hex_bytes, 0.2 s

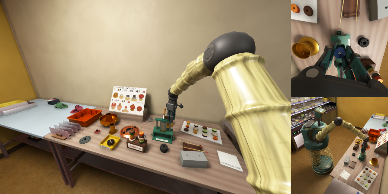R 219 444 731, 0 100 0, -62 0 -78, 27. Base. Camera 1452, 0 32 95, 100 0 0

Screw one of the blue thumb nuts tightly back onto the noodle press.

7F98058007FC80080AA71800800800
